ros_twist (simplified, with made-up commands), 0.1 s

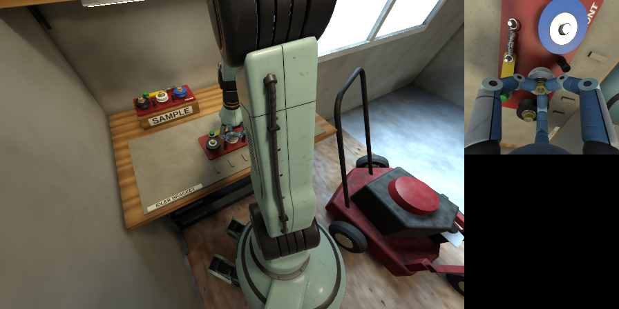R 224 -291 56, 0 0 -100, -67 74 0, 16, tips 0 -17 132, 13 7 133, -13 9 133. Base. Camera 10 143 574, 27 -54 -80, -90 -44 0

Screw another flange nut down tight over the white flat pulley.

twist: {linear: {x: -0.005, y: -0.001, z: 0.001}, angular: {x: 0.01, y: 0.00, z: -0.03}}
gripper: {position: 0.022}
thumb: {thumb_x: 0.000, thumb_y: -0.016, thumb_z: 0.000}
index: {index_x: 0.012, index_y: 0.005, index_z: 0.001}
middle: {middle_x: -0.014, middle_y: 0.006, middle_z: 0.000}
cmd_vel: {linear: {x: 0.000, y: 0.000}, angular: {z: 0.00}}
